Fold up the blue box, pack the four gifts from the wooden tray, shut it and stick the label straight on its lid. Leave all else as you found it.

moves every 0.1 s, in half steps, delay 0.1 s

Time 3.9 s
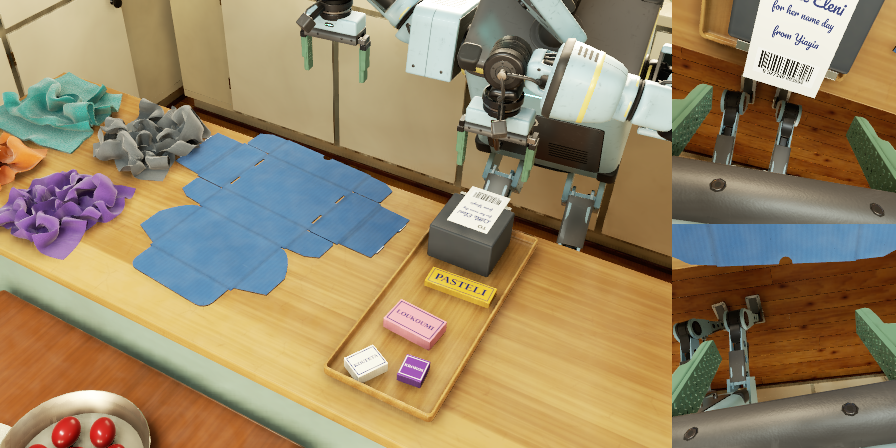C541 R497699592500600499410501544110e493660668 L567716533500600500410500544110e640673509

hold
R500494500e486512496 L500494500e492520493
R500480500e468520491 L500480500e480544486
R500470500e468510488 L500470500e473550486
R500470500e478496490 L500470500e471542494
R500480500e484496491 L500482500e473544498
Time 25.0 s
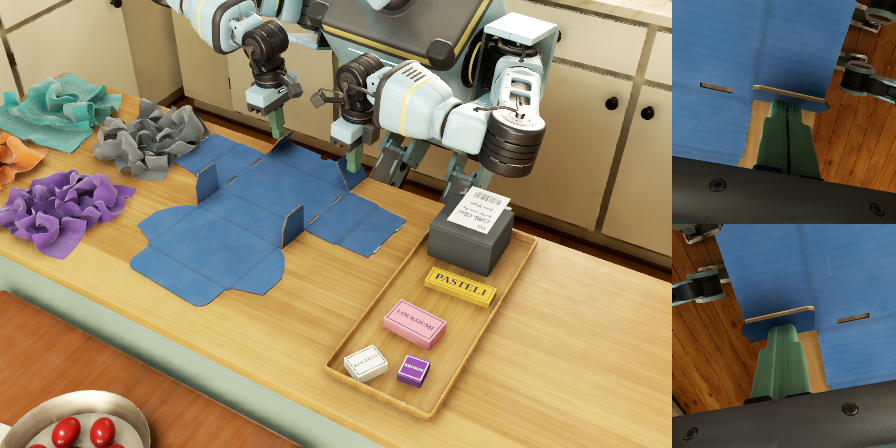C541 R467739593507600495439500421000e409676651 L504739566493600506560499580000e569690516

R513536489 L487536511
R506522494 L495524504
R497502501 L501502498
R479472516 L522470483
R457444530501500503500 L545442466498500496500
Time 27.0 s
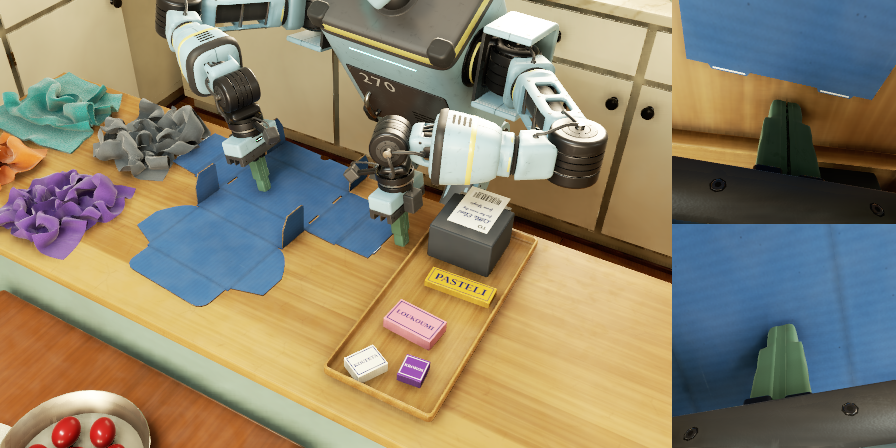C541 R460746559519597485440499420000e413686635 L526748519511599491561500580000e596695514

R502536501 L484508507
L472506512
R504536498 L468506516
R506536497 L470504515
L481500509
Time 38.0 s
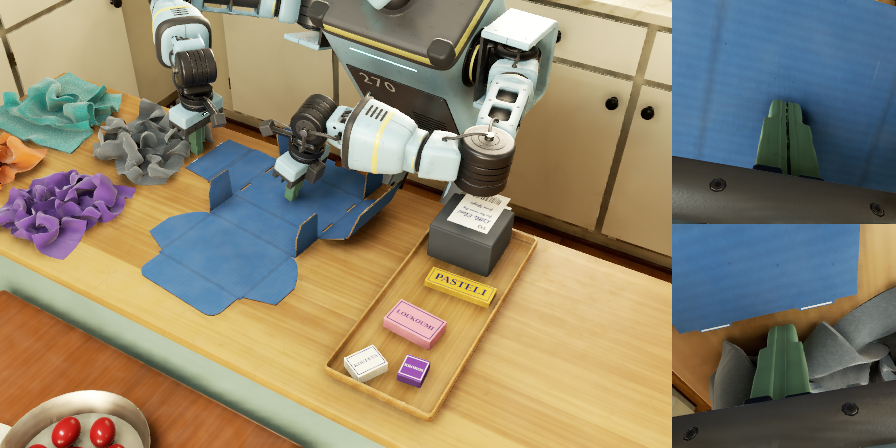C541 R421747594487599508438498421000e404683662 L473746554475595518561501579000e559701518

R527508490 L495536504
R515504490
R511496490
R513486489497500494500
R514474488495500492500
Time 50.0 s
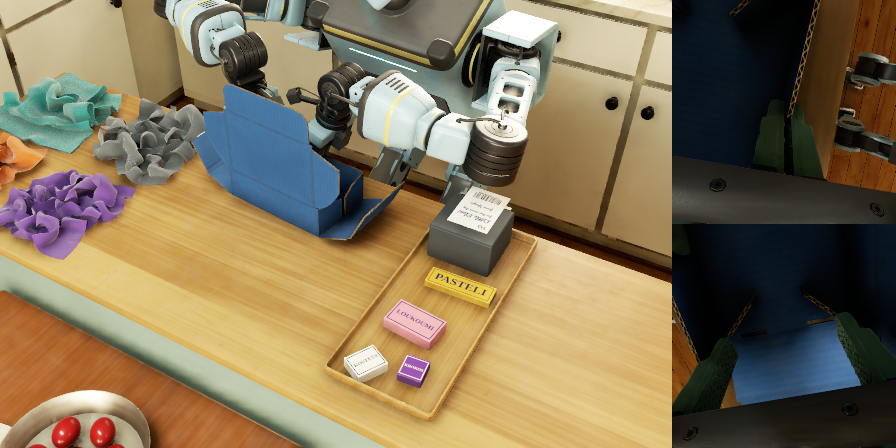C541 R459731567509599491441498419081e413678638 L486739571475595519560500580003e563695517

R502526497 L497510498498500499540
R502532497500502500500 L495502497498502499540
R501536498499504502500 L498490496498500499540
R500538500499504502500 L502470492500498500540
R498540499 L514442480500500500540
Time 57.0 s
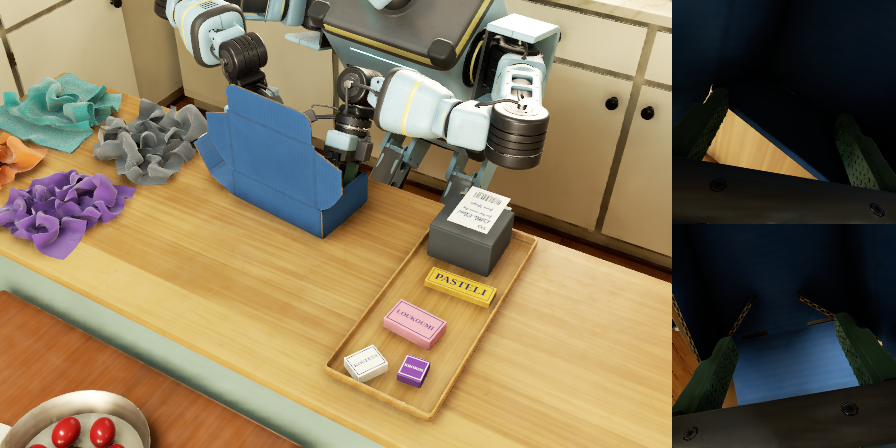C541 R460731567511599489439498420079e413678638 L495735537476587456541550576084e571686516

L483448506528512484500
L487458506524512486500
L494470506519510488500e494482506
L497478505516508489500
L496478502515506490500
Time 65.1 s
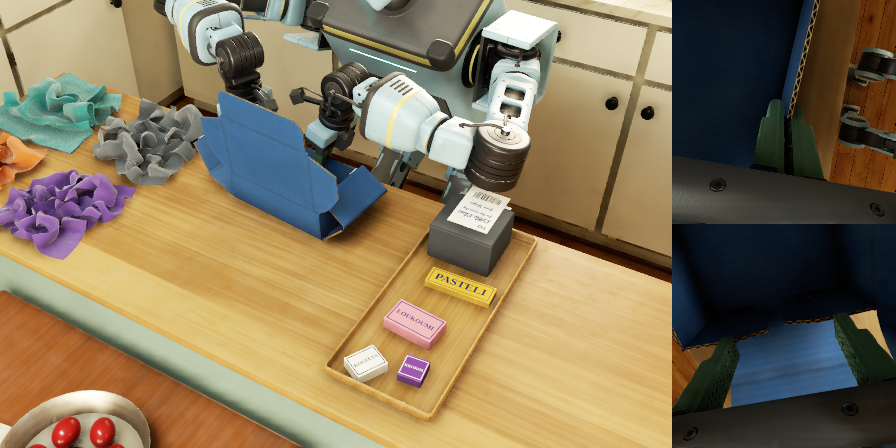C541 R454731569502600495440498420078e414676638 L487739569475595518561501579003e564697516

R535522493495498492500
R535526488495500492500
R523524493496500495500
hold
R504522498
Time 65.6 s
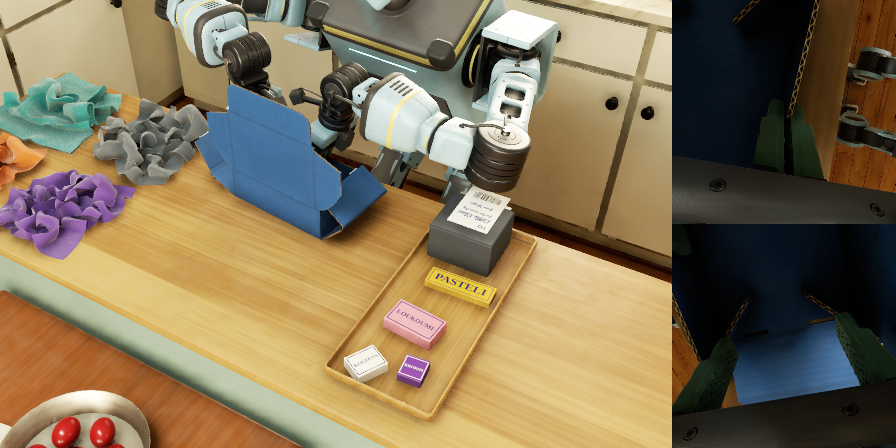C541 R460731567509599490440498420080e414678637 L487739569475595519561500579003e565697516

hold
hold
hold
R503524499 L498508499500498500540
R503528499 L498500499500500500540
R503532499499502502500 L499488497500500500540
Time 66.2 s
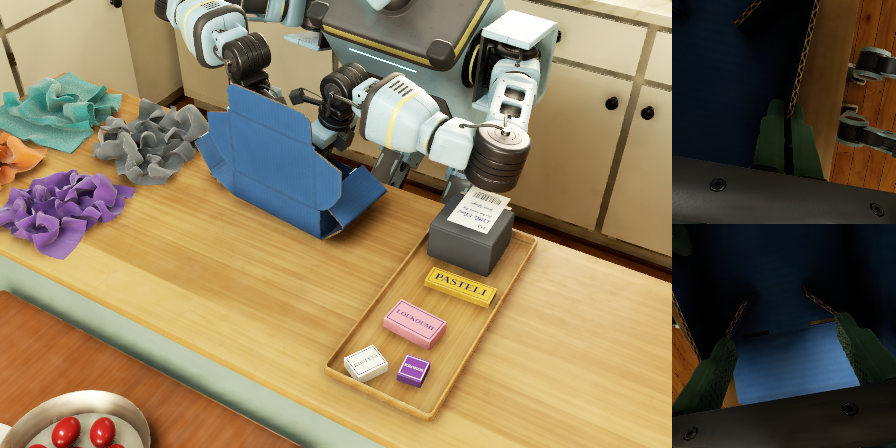C541 R461731567509599490440498420080e414678637 L487739569475595519561500579003e565697516

R503534502 L503470495500500500540
R503536502501502503500 L514442480500500500540
R501536503 L521422464498498499537
L519432439487494495500
R500534504509500496500 L513458419476492490500e516448505
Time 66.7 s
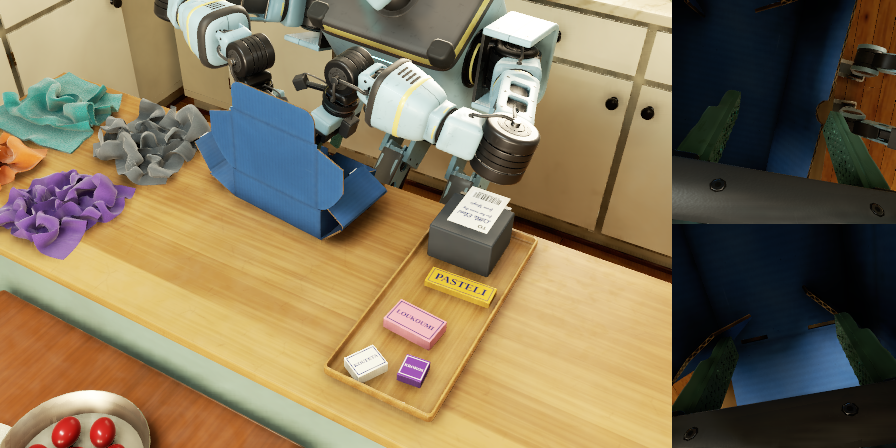C541 R461732566507599486439493421080e413678637 L490727566475595518561501579076e568692516

L507470409471490490500
L507472409471488490500
L515474411471488490500
L525478415473490491500
L543492423
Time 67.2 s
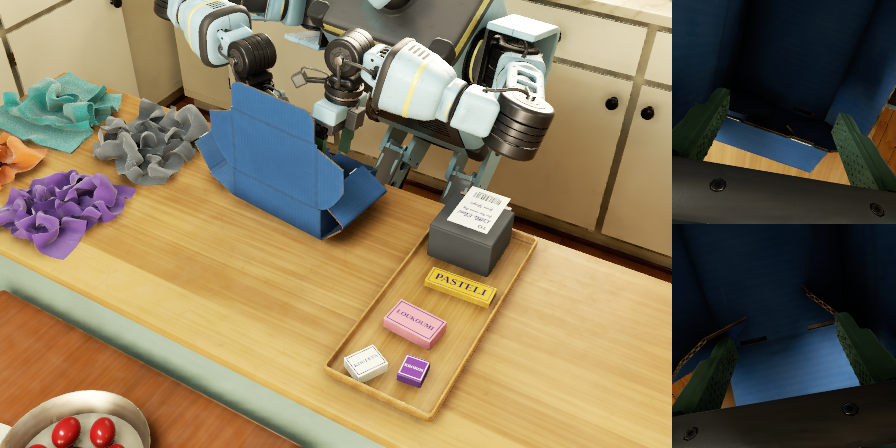C541 R461733566506599485438492422080e413678638 L494717543483598492554516582084e572681517

L561508432495498497500
L569530438e582522490
L561548448500500500500e580528494
L542568464
L520574482
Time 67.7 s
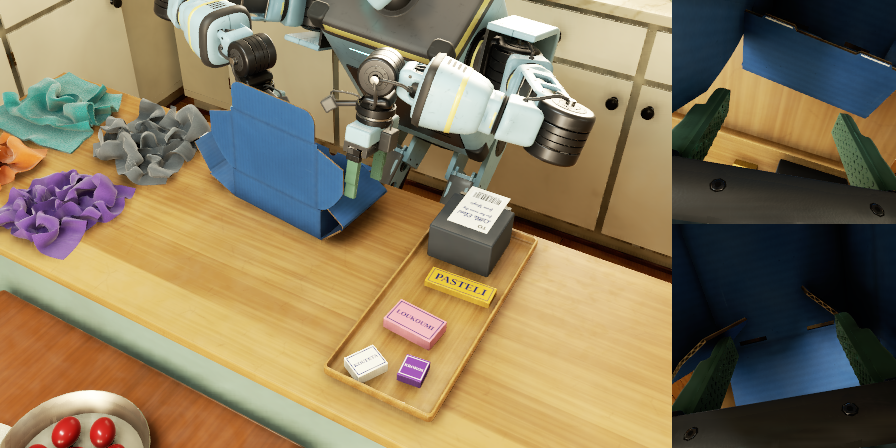C541 R461733566506599485438491422080e413678638 L509721526486598484553521582084e590685515

L487544506
L462504524
L467492520
hold
hold
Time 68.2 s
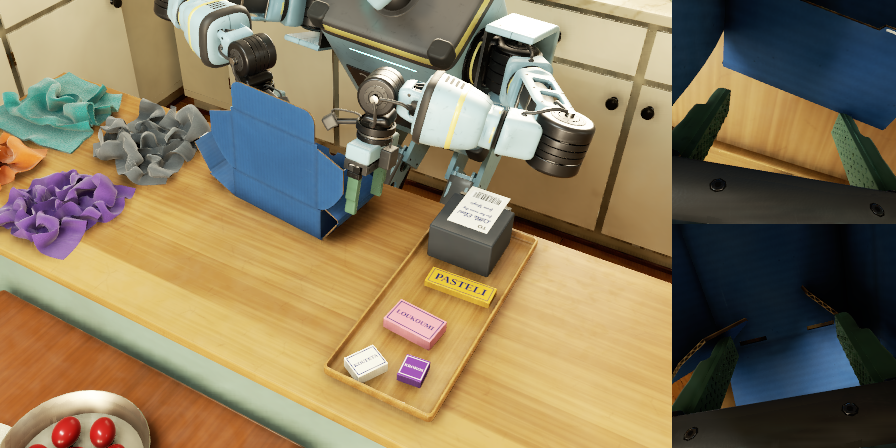C541 R461733566506599485438492422080e413678638 L508729527486598484553521582083e588689514

hold
hold
L492462505506502501500
L490424517513506501500e491462507
R497526505518498492500 L482436550516506500500
R497520505527496490500 L474476584517506498500
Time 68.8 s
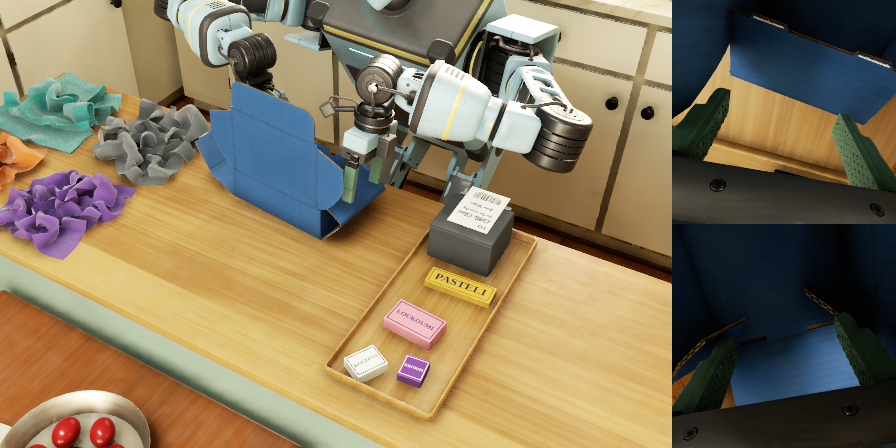C541 R461733566506599485439492422080e413678638 L507721529486598489555517582084e587685515

R495514504528496488500e511508474 L468506602517508498500
R495512504527496490500e511502477 L472520602516508500500
R495508504526496492500 L479538599516506500500
R494506506523496493500 L486556587516506500500
R491508507517492494500 L490580557512504500500
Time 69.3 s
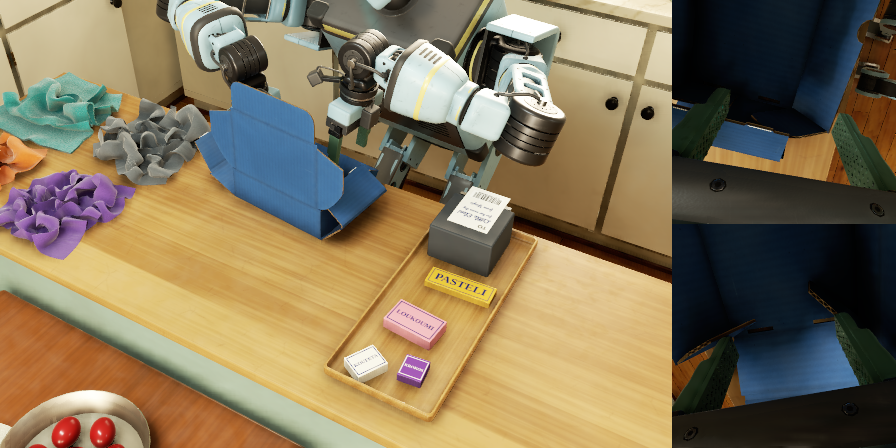C541 R461731567512599501442508419079e416678633 L501722555486599505560504580084e574684516

R490510508511488497500 L492590525e489544496
R488512509507488500500 L486558496
R488512509508488502500 L479516476
R487512511508488502500 L476494470
R488512509506488501500 L479490473
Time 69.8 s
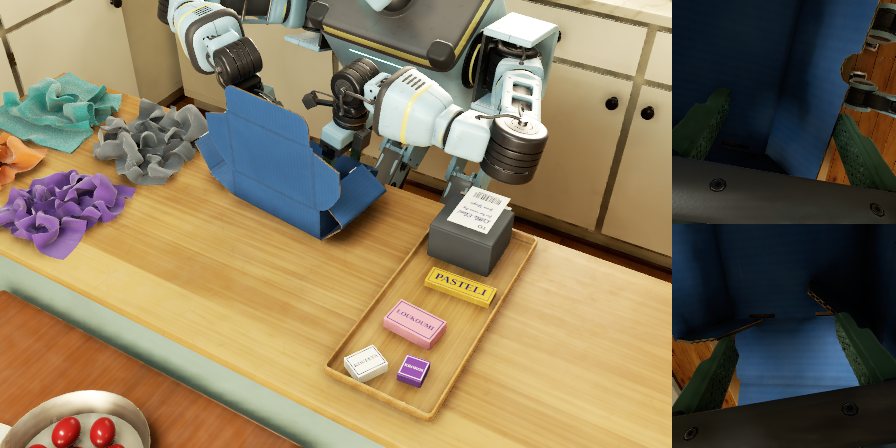C541 R459730568511599508451513414079e416678632 L497737561486599510561500579084e570692515

L479490473
R500514504505496499500 L480490474
R502514504 L479494476
R502516504503498499500 L479496476
R502520504496500502500
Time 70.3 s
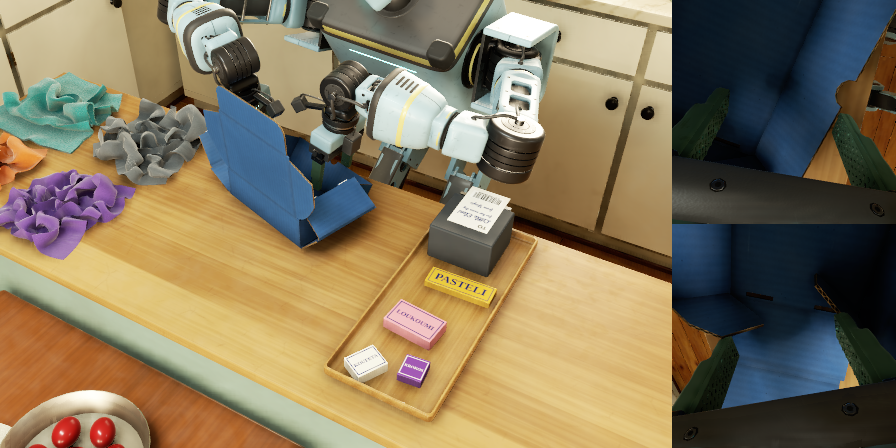C541 R457730569509599510455513411079e416678632 L493735555487599511562500578085e569692516

R502522504487500506500 L495500492
R501524503483500509500
R502524501486502508500e492500514
R503524499494508503500e497500505
R505522499500516500500e503500495
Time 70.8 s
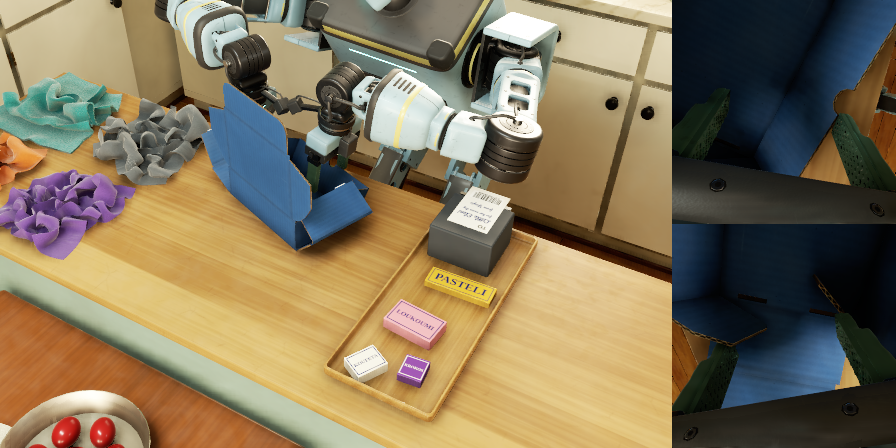C541 R457732569503600497455499411080e414678636 L491734553486599511562500579084e568692516

R508524498505518499500
R507524500508518498500
R505524503
R501524505508504495500
R501522505
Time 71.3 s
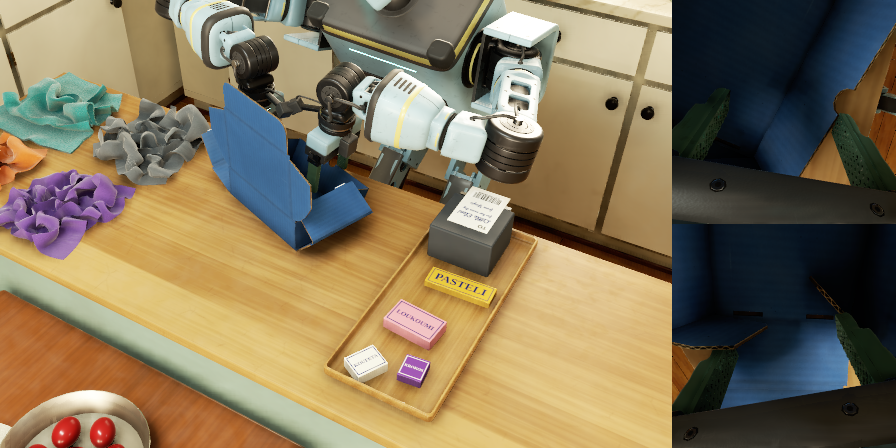C541 R459733568499600492443493418081e415676636 L491734553486599510561500579084e569692516

hold
L497496498500502500500
L490472489500508500500
L478452478499514497500
L461466463499514497500
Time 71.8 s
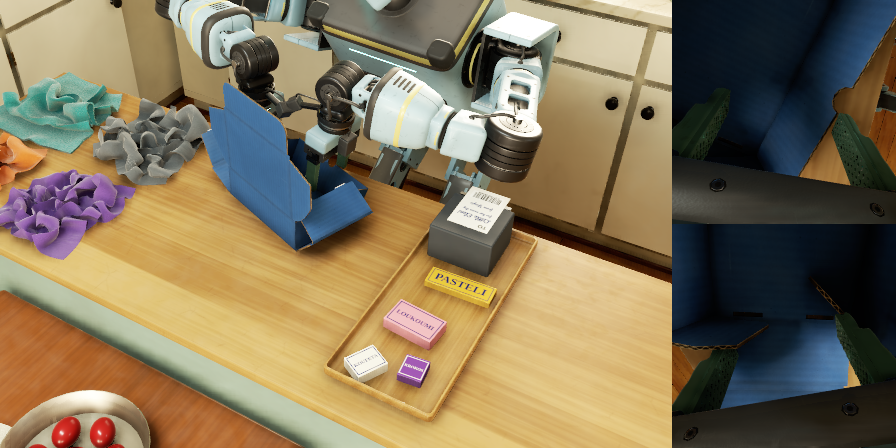C541 R459733568500600491443493418080e415677636 L490732552486598511563501577084e568691516

L448496451499514497500e464494509
L457534458499516497500
L472562472497516498500
L488580486497516498500
L494580494498514499500
